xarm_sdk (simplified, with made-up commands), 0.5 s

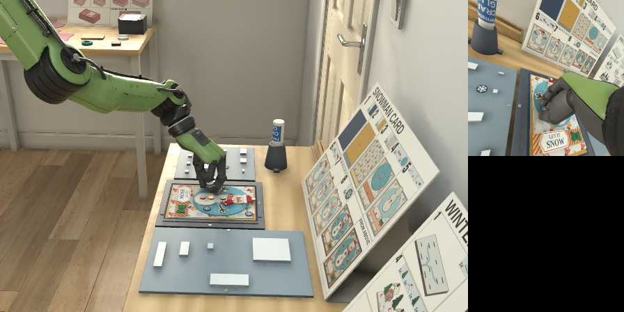R 331 -555 22, -1 0 -100, -9 -100 0, 10, tips 15 33 125, 24 58 126, 6 59 126, -10 42 58. Base. Camera -663 -1015 645, 83 33 -45, 38 -92 2
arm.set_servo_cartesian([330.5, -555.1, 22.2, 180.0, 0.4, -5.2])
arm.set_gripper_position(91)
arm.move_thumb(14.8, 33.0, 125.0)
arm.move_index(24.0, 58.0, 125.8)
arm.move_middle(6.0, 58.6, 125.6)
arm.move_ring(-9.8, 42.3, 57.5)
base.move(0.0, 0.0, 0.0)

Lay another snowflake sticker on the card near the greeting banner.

arm.set_servo_cartesian([330.6, -555.1, 22.1, 179.9, 0.4, -5.2])
arm.set_gripper_position(192)
arm.move_thumb(14.7, 27.7, 125.0)
arm.move_index(24.0, 65.2, 125.8)
arm.move_middle(6.5, 63.7, 125.6)
arm.move_ring(-9.8, 40.3, 61.6)
